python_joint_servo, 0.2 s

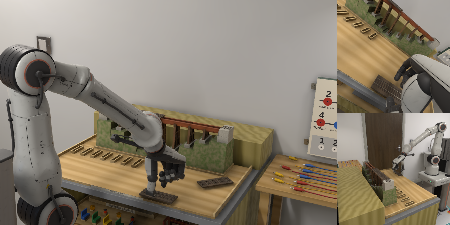R joints 19 -12 139 29 25 -57, 493 -76 896, 0 0 -100, 100 4 0, 33, tips 22 28 160, 22 104 162, 9 62 105, -14 57 94, -30 55 84. Torso joints 428. Base. Camera -714 -717 1597, 85 43 -30, 46 -89 3
arm.servo_j([0.329, -0.206, 2.421, 0.508, 0.440, -0.991])
arm.gripper.move(0.033)
arm.move_thumb(0.022, 0.028, 0.160)
arm.move_index(0.022, 0.104, 0.162)
arm.move_middle(0.009, 0.062, 0.105)
arm.move_ring(-0.014, 0.057, 0.094)
arm.move_little(-0.030, 0.055, 0.084)
torso.move(0.428)
base.move(0.000, 0.000, 0.000)

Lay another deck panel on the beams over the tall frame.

arm.servo_j([0.331, -0.182, 2.431, 0.572, 0.409, -1.044])
arm.move_middle(0.009, 0.061, 0.105)
arm.move_ring(-0.014, 0.057, 0.093)
arm.move_little(-0.029, 0.055, 0.084)
